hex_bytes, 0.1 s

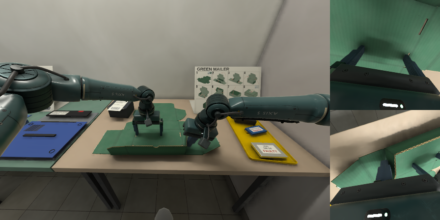R 101 363 315, -25 95 17, -97 -26 2, 0. L -80 391 406, 0 100 1, -100 0 2, 110. Base. Camera 406, 0 53 85, 100 0 0

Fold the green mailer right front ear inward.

81F88D839800800800FF0800800800800800800000800800800
